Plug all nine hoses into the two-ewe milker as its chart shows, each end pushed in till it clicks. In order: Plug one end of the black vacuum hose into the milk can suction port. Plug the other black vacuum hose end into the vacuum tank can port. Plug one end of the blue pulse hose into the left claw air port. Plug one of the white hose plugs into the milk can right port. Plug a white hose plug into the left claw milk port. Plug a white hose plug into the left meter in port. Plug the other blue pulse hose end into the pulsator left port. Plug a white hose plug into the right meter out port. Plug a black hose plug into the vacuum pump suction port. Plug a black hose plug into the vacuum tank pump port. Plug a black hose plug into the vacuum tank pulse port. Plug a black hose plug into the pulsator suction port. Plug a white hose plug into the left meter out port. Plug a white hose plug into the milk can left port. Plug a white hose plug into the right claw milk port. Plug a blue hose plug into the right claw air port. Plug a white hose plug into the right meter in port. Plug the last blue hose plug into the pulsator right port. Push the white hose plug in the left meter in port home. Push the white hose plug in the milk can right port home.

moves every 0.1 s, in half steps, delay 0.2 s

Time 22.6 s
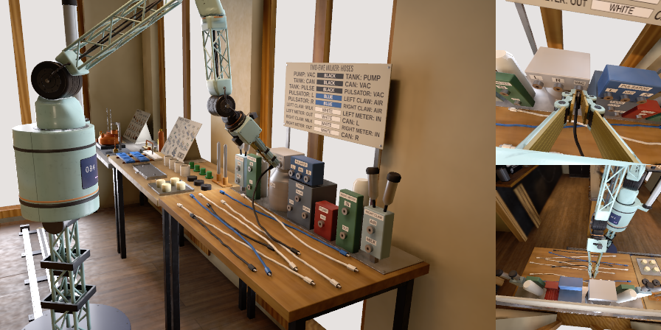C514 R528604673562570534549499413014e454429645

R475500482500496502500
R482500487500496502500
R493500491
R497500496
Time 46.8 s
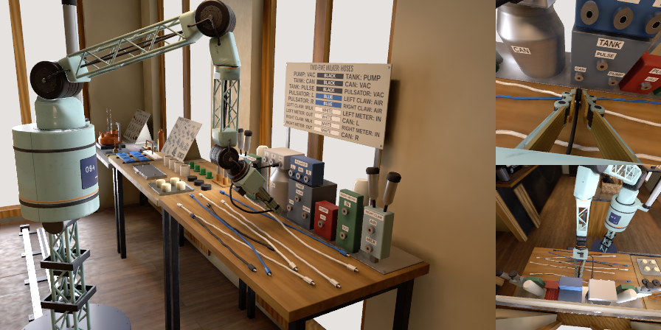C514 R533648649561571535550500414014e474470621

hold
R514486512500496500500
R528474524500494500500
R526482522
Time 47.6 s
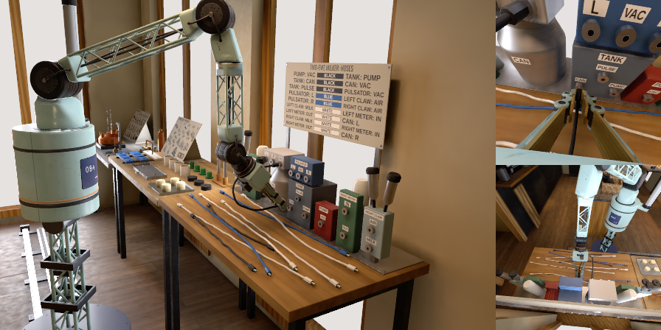C514 R539645653560571537553500415014e474468624

R520502511
hold
hold
R509502503
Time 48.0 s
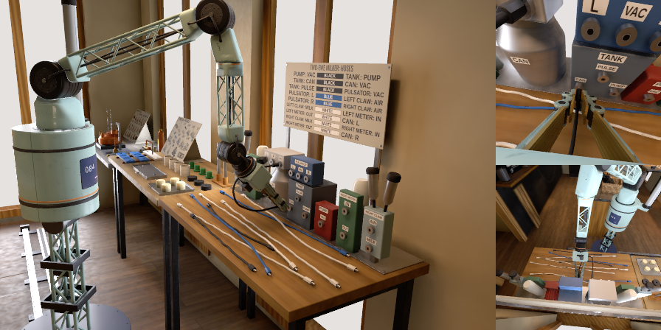C514 R539645653559572537553500415014e473468625

R497504496
R484508488502500498500
R475512482500502500500
R477510481500504500500
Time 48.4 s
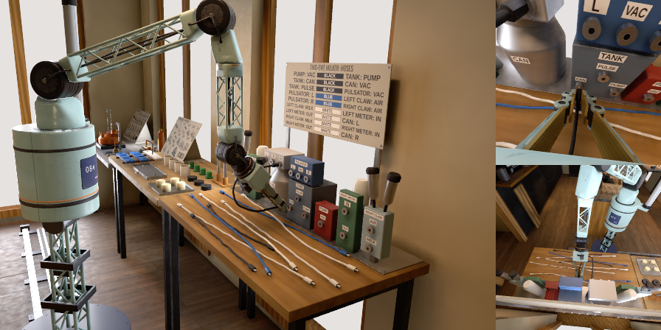C514 R537646653560571537552499415014e474469623

R481510485
hold
R497500496
hold
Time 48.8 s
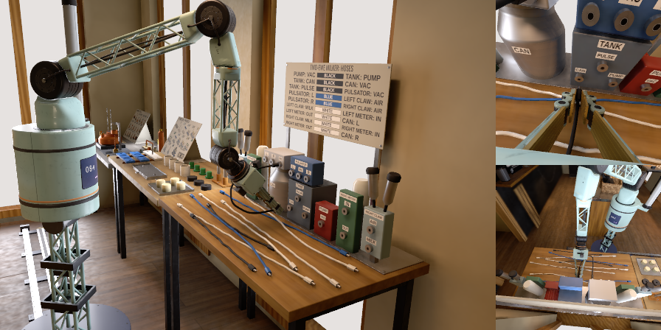C514 R533648649561570536551499414014e474471620

hold
R508500511507502491500
R513498518510502484500
R514498514508502487500
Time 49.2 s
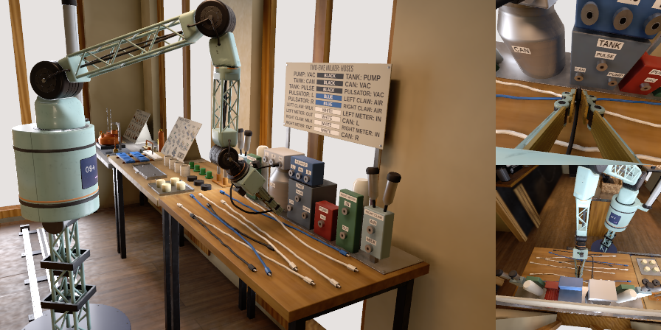C514 R534648650563569536550500414014e474472620

R510498511
R511502508502500498500
R513506508
R513506506
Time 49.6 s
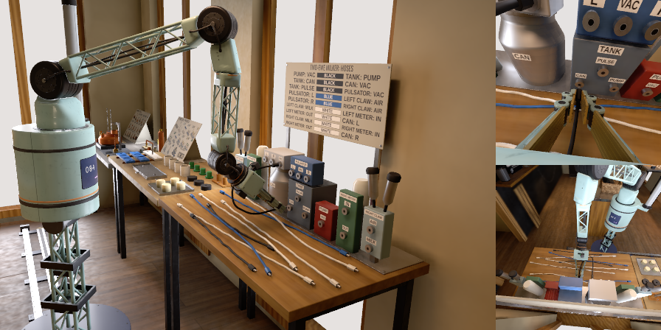C514 R537648653567564538550500413014e476476621

R513504506
R511502508
R513500508
hold
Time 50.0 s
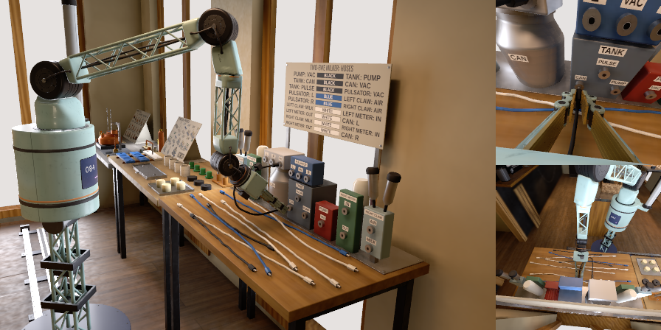C514 R539649654567564538550500413014e476477622

hold
R511500506
R516500510
R522500513
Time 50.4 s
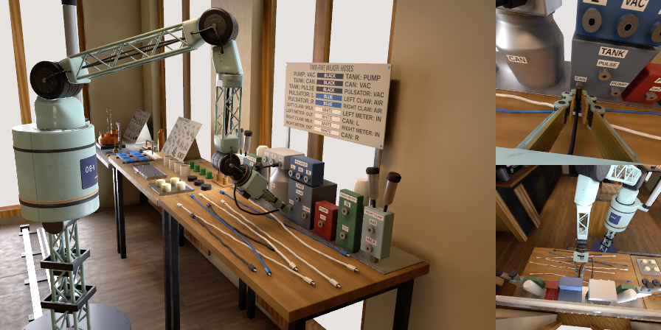C514 R540649654567564538550500413014e476477623

R526502514
R520500511
R520500509
R511500504
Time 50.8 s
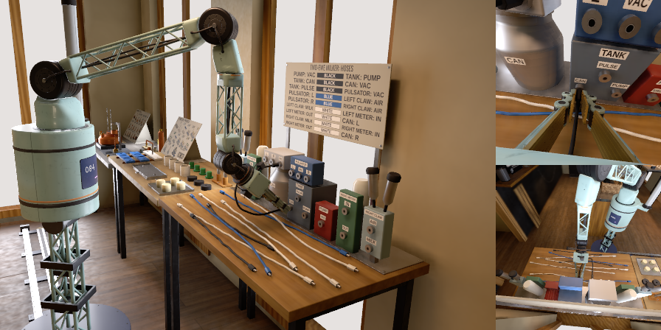C514 R541649655566565538550500413014e476476624

R504500499
hold
hold
hold
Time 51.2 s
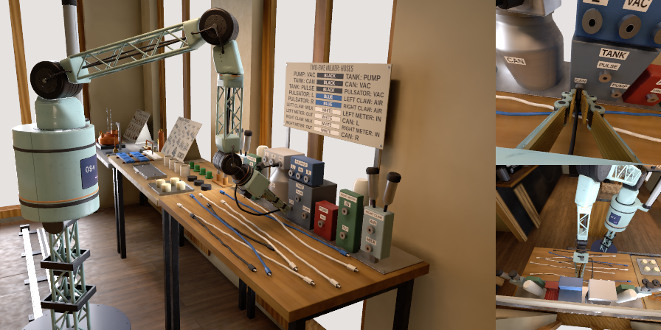C514 R541649655567564538550500413013e477477624

R491500495
R478500487500500500500
R466498477497500507500
R464496473494498511500
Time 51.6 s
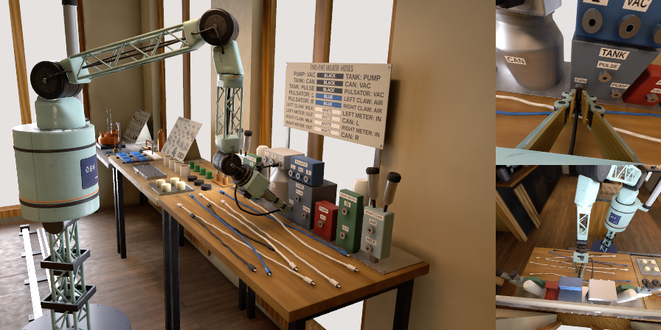C514 R540649654567564538550500413014e476477623

R475496480492498513500
R484498486494498511500
R491498491
R497500496499500504500
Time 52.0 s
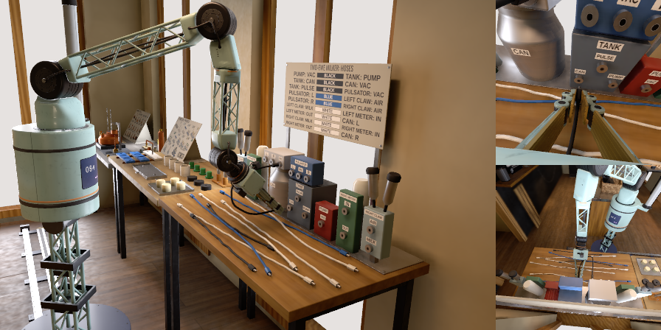C514 R534648649562570536551500414014e474471620

hold
hold
R508498511505500491500
R515496518509500482500
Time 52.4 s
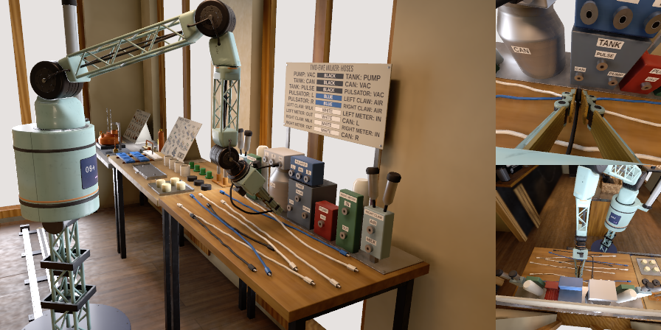C514 R533648649561571536551500414013e474470620

R515496516508502485500
R512498510
R511502508
R513506506
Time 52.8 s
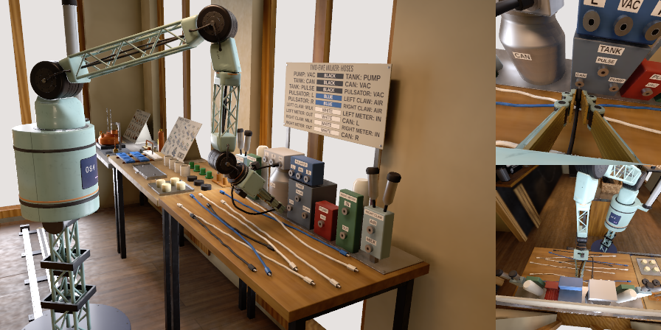C514 R536647652567564538550500413013e475475621

R513506508
R513504508
R513502508
R513498508
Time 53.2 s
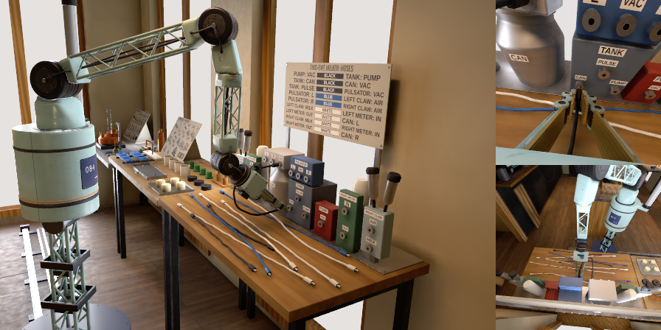C514 R539649654566564538550500413014e476476622

hold
hold
R511498506
R518498509
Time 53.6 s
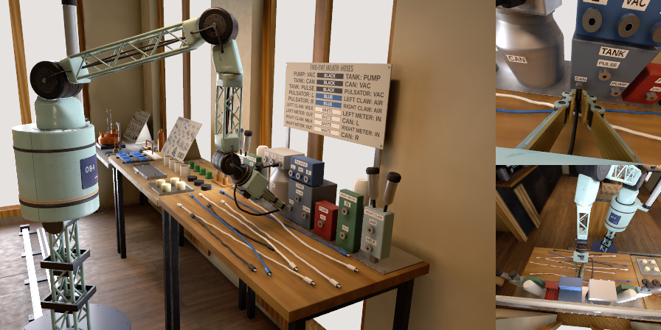C514 R540649654566565538550500413013e476476623

R522498513
R526500514
R520498511
hold
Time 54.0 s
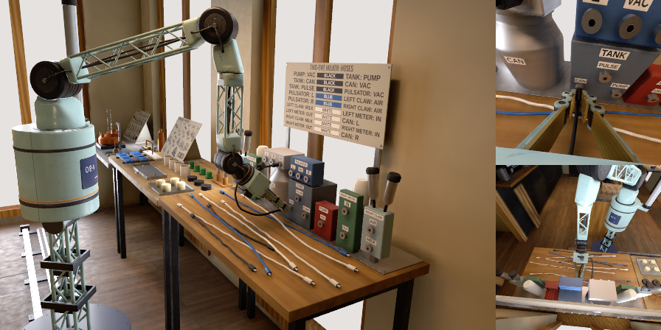C514 R541649655565566538550500413013e476476625

R513498506
R504498501
hold
R505498503
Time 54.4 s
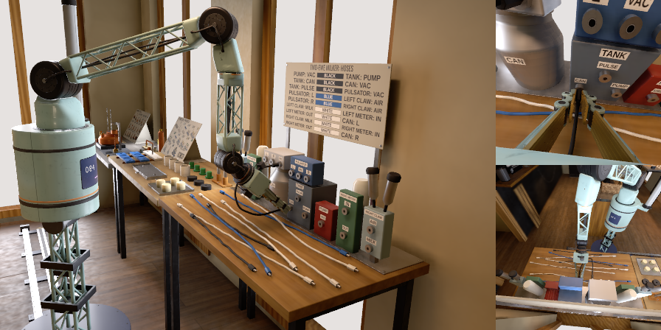C514 R541649655566565538550500413013e476476624

R505498503
hold
hold
R505498503500498498514
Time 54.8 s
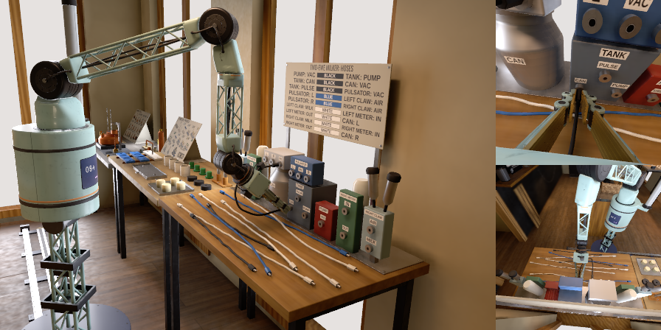C514 R541649655566565538550500413013e476476624

hold
R505498503502500498500
hold
hold
hold
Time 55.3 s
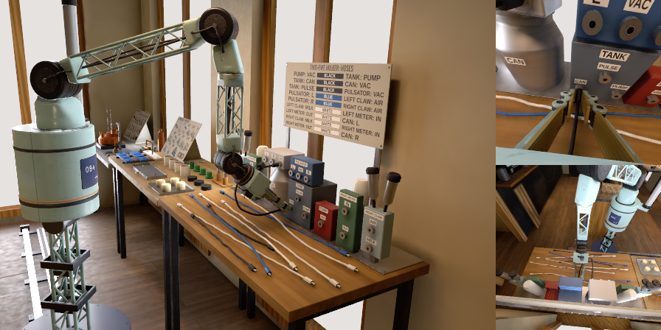C514 R542648655567564538550500413028e477477624

R489494494
R471484482
R458464474500498500500
R454444475500492502500
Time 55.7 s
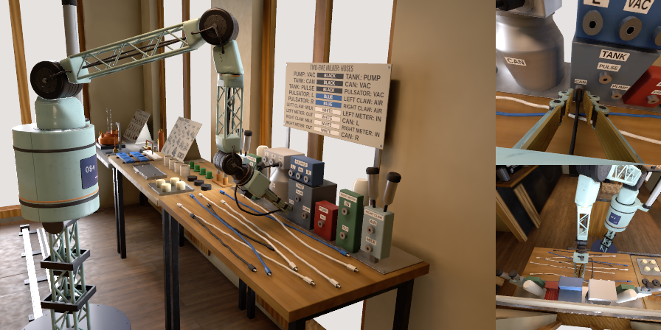C514 R540648654567564538550500413028e476475622

R458424478498486502500
R467408485499482504500
R473402496499476504500
R472400502499472506500
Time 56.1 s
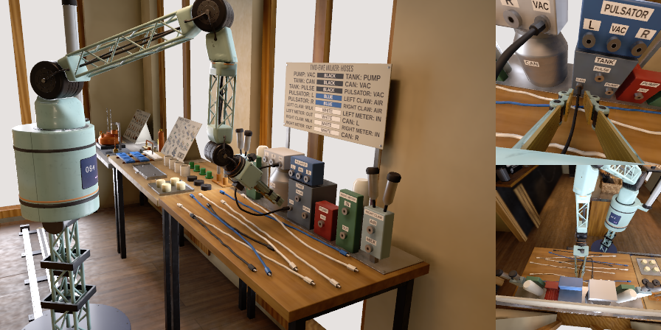C514 R530634649564565541555499416028e468458615

R467402511499470506500
R461406520499468504500
R455418535499466504500
R447432553501464504500
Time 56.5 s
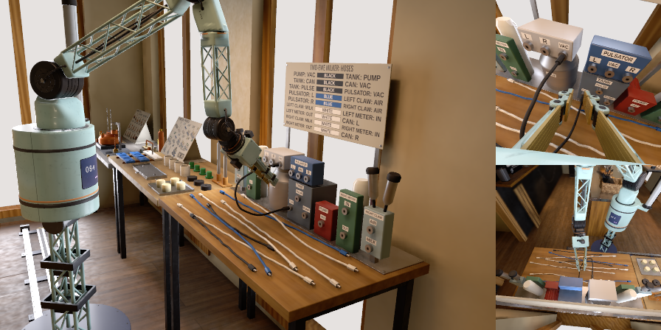C514 R524612651554567551570498428028e455437613

R444452569501462504500
R441476580501462504500
R442498586501462504500
R445512589501464504500
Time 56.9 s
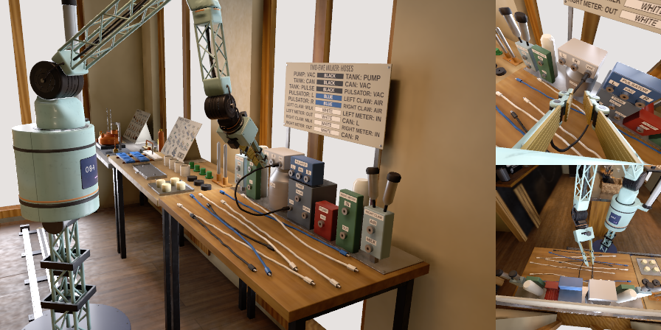C514 R512599663539569561585498448028e449426620

R449524587500466502500
R451532587502468502500
R453540586502468502500
R455546586500468502500
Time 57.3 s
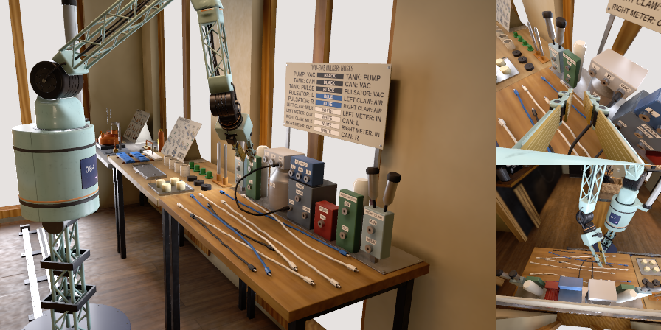C514 R500602682522570567595499470028e453429630

R456550584500470502500
R458552579500472502500
R460554579500472502500
R460556579500472500500
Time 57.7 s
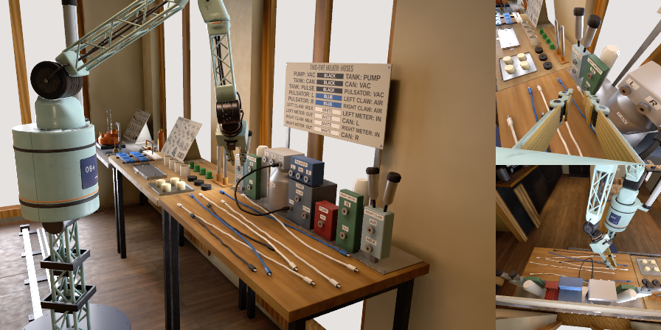C514 R490612700505571571600500493028e461439644

R461558577500470500500
R463558575500470500500
R465560572500470500500
R464560570500470500500
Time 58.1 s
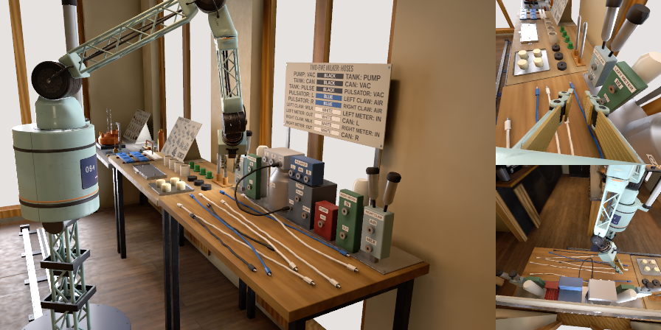C514 R481625718489571570599500515028e468451659

R467554564500474500500
R472546555500478498500
R480534540500482498500
R486526528500488500500
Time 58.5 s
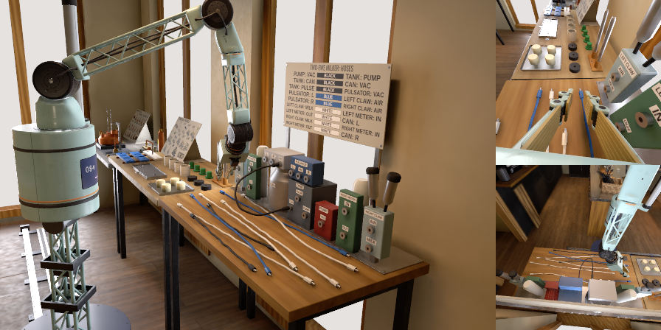C514 R474638733474571565593501537028e472463675

R492516515500494500500
hold
R500500500
hold
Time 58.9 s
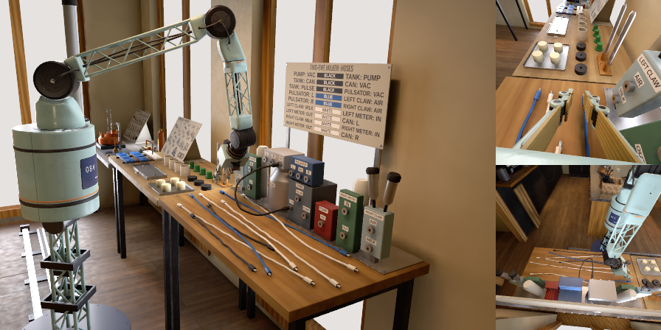C514 R471643738468571563589501545028e472468679

hold
R505514509
R511530519
R516544526500498500500
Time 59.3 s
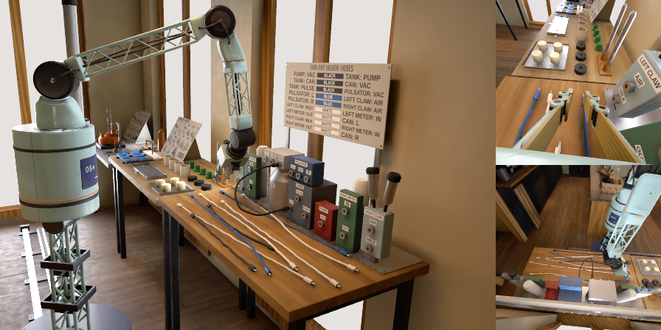C514 R472643738469571563590500544028e473468680

R516548528
R510546523
R502538516
R499528508
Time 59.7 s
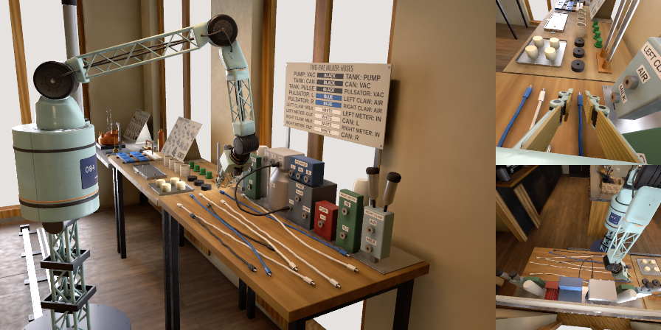C514 R475653744467571562589501546028e475479685

R499520506
R498512502
R498504500
hold
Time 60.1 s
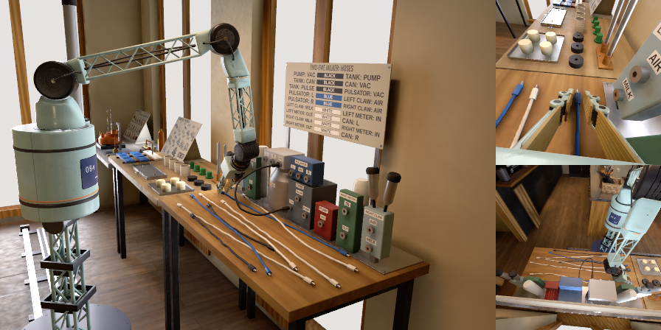C514 R475658746467571563589501545028e476484686

hold
hold
R500500500500500500472
hold
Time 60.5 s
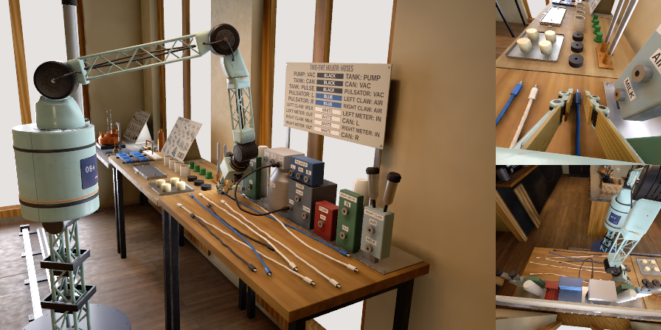C514 R474659746468571563589500545028e476483686

hold
hold
hold
hold
hold
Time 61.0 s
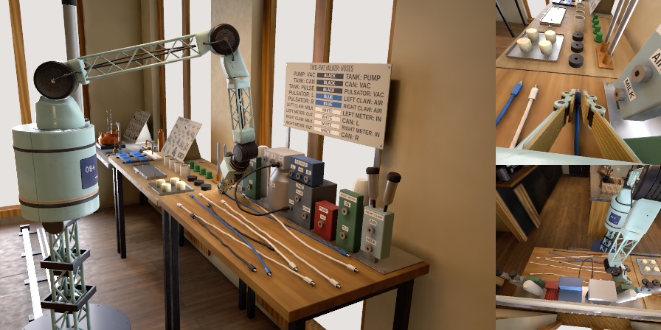C514 R474659746468571563589500545015e476483686

hold
R499476492500502500500
R493452481500506500500
R467446467500518500500
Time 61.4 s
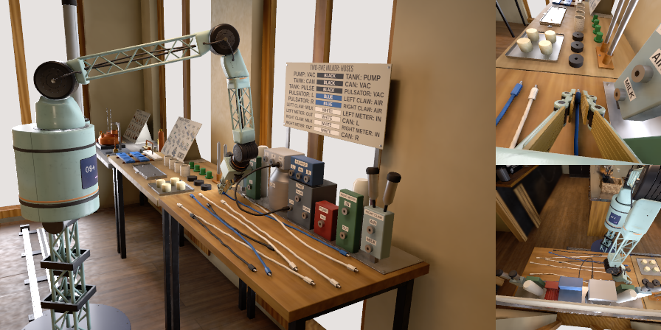C514 R474657745468571563590500544014e476481686

R439458459502528502500
R425466457502534502500
R425468461502534502500
R434470468501532504500
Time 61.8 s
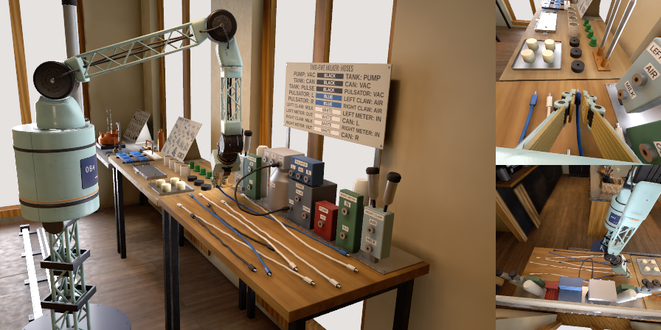C514 R463647737483571568597499525014e473469678

R443472472501532504500
R457472480503534504500
R472472488502534502500
R490472500502534502500
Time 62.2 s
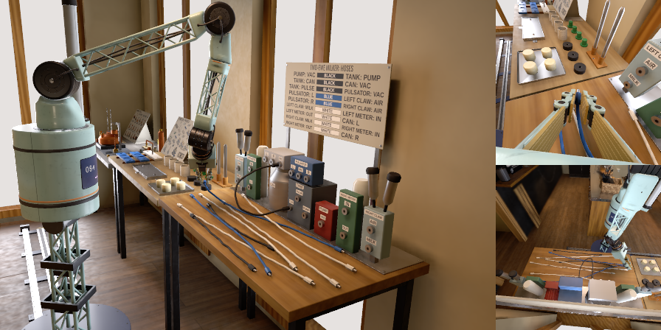C514 R450640730502571571600499498014e472465674

R507474509500536502500
R528474522500536500500
R545476531500538498500
R556480538500538498500
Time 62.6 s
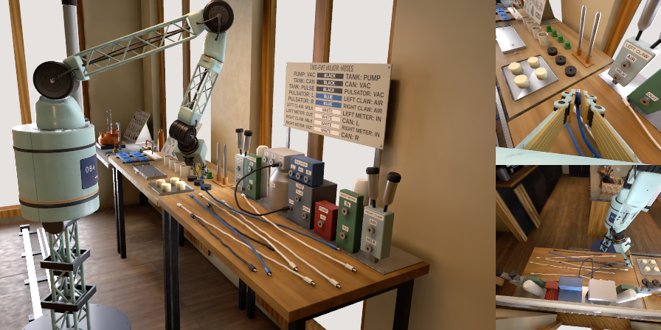C514 R451634731520571568596500472014e469461682

R561482541500538498500
R559484542500540498500
R552486536498540498500
R543488530497540496500
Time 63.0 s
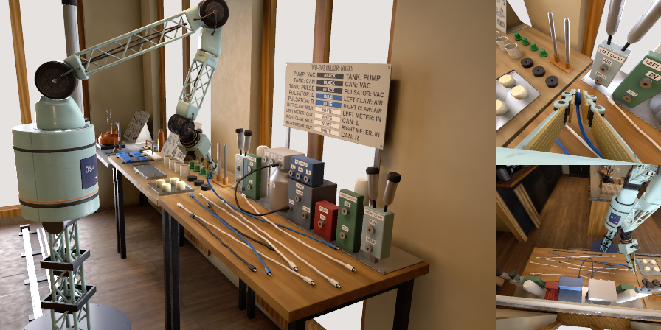C514 R464630739536571560585502447014e462456698

R534492525497542496500
R523494519499542496500
R516494514497538496500
R516498514497534496500
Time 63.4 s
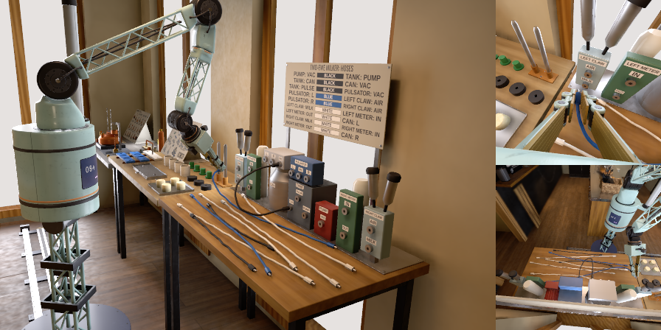C514 R471628743552571548567502425014e453453716

R519504517497528496500
R523508519498518498500
R523508519
R516506514
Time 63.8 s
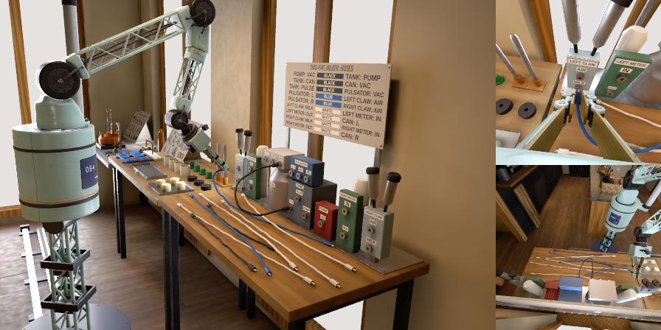C514 R475629745561571536551500414015e446453729

hold
hold
hold
hold
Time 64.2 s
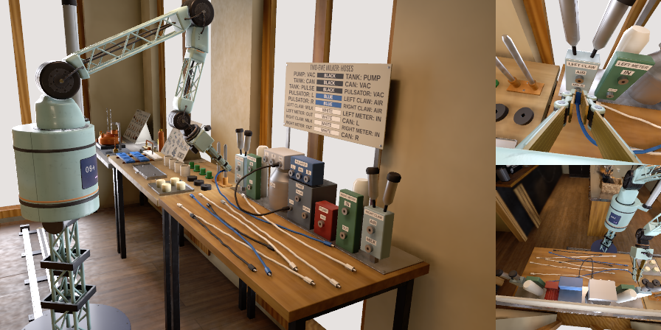C514 R477629747561571535551500414015e445453730

hold
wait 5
R514498510500506500500
R527496520502508500500
R525498520500506500500
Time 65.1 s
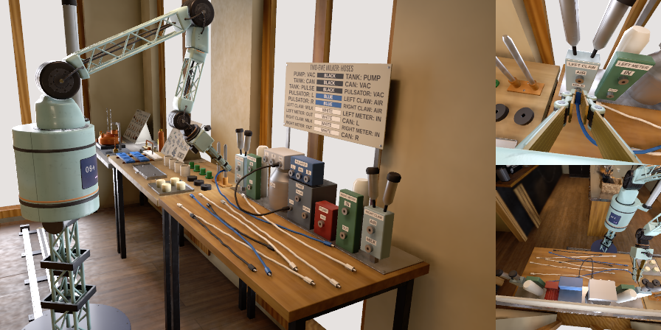C514 R477629747561571535550500414015e444453731

R518498511
R513500508
R515502508
R518502509
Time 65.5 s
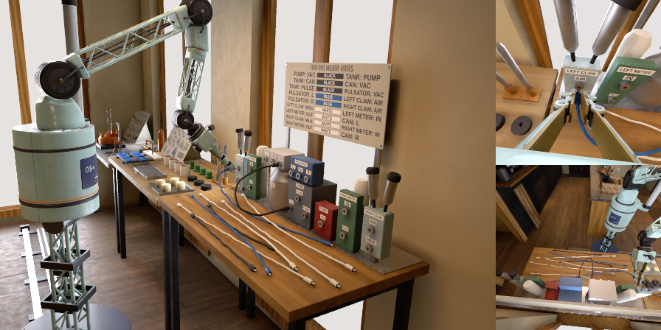C514 R482629751562571534548500412015e443452732

R520498513
R524498514
R524498514
R524496514
